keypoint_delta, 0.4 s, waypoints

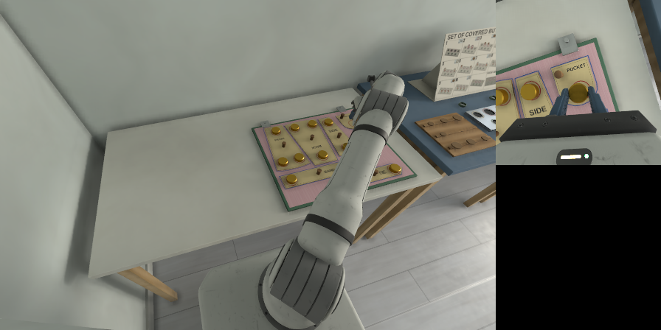R 489 659 804, -3 94 34, 100 1 6, 37. Base. Camera 718, 0 78 62, 100 0 0

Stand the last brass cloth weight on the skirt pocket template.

R504512501506501501497501499
